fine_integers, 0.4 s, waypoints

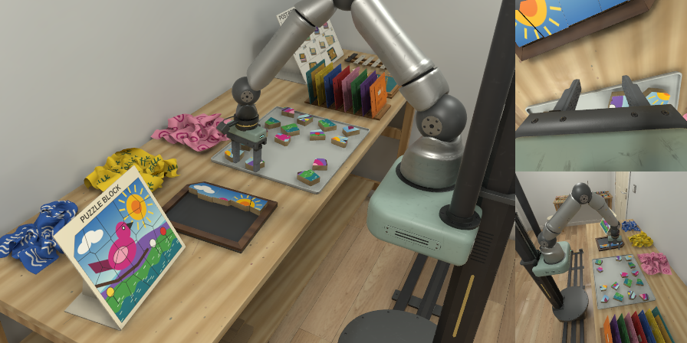R 528 96 866, 0 0 -100, 98 -18 0, 66. Base. Camera -132 1209 1651, 41 -74 -53, -87 -49 1
52754,9615,86608,-24101,-20123,17,6635,0,0,0

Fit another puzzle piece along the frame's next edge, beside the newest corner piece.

56737,5789,86622,-28819,-12538,54,6635,1,62,0
